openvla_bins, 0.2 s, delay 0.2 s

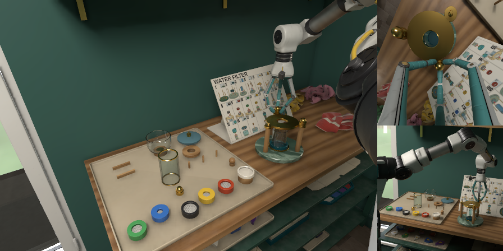R 369 -65 972, 6 88 46, -63 -33 71, 21, tips 0 -18 199, 13 7 199, -16 9 199. Base. Camera 575, -6 -88 -47

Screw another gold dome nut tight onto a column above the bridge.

128 128 127 124 73 99 38 128 126 128 128 129 128 127 129 128 128 128 128
